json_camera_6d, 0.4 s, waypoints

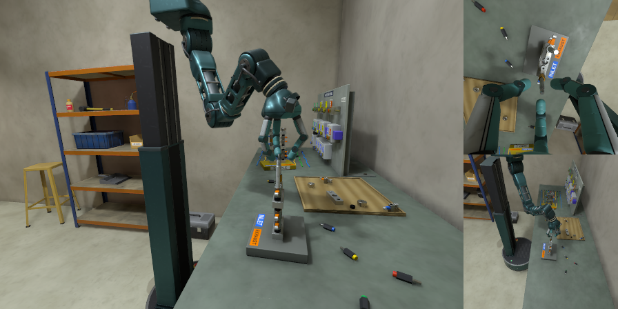R 127 -2 571, 4 98 18, -87 -6 49, 39, tips 0 -28 152, 24 14 153, -24 14 152. Base. Camera 342, -3 -98 -20
{"arm": {"position": [0.127, -0.002, 0.571], "rotation": [-0.490, 0.172, -0.855, -0.871, -0.057, 0.488], "gripper": 0.039, "thumb": [0.000, -0.028, 0.152], "index": [0.024, 0.014, 0.153], "middle": [-0.024, 0.014, 0.152]}, "base": [0.000, 0.000, 0.000]}

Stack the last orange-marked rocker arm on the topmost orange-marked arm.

{"arm": {"position": [0.188, -0.059, 0.596], "rotation": [-0.150, 0.117, -0.982, -0.988, 0.003, 0.152], "gripper": 0.039, "thumb": [0.000, -0.028, 0.152], "index": [0.025, 0.014, 0.153], "middle": [-0.025, 0.014, 0.152]}, "base": [0.000, 0.000, 0.000]}
